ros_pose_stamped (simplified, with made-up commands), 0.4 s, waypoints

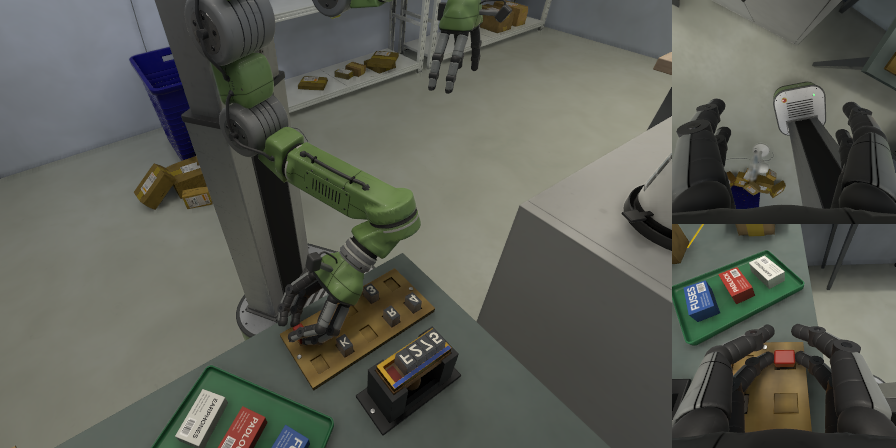R 239 -430 830, -44 -66 -61, -83 56 0, 18, tips 18 -18 147, 18 16 146, -18 20 147, -18 -20 147. L 360 140 1049, 5 -7 -100, -20 -98 6, 126, tips 18 74 147, 18 -74 147, -18 -74 147, -18 74 147. Base. Camera 464 -723 1416, -31 65 -69, 92 39 -5
right_pose: {position: {x: 0.2385, y: -0.4301, z: 0.8298}, orientation: {x: 0.423, y: -0.792, z: 0.207, w: 0.388}}
right_gripper: {position: 0.0180}
right_thumb: {thumb_x: 0.0184, thumb_y: -0.0177, thumb_z: 0.1467}
right_index: {index_x: 0.0184, index_y: 0.0163, index_z: 0.1464}
right_middle: {middle_x: -0.0184, middle_y: 0.0204, middle_z: 0.1473}
right_ring: {ring_x: -0.0184, ring_y: -0.0200, ring_z: 0.1472}
left_pose: {position: {x: 0.3603, y: 0.1398, z: 1.0491}, orientation: {x: 0.994, y: -0.100, z: 0.027, w: 0.033}}
left_gripper: {position: 0.1261}
left_thumb: {thumb_x: 0.0184, thumb_y: 0.0740, thumb_z: 0.1466}
left_index: {index_x: 0.0184, index_y: -0.0741, index_z: 0.1465}
left_middle: {middle_x: -0.0184, middle_y: -0.0741, middle_z: 0.1465}
left_ring: {ring_x: -0.0184, ring_y: 0.0741, ring_z: 0.1465}
base: {forward: 0.0000, left: 0.0000, turn_left: 0.000}

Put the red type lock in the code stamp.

right_pose: {position: {x: 0.2627, y: -0.4356, z: 0.8949}, orientation: {x: 0.416, y: -0.798, z: 0.223, w: 0.375}}
right_gripper: {position: 0.0203}
right_thumb: {thumb_x: 0.0184, thumb_y: -0.0180, thumb_z: 0.1471}
right_index: {index_x: 0.0184, index_y: 0.0180, index_z: 0.1468}
right_middle: {middle_x: -0.0184, middle_y: 0.0174, middle_z: 0.1463}
right_ring: {ring_x: -0.0184, ring_y: -0.0170, ring_z: 0.1472}
left_pose: {position: {x: 0.3601, y: 0.1399, z: 1.0492}, orientation: {x: 0.994, y: -0.100, z: 0.027, w: 0.033}}
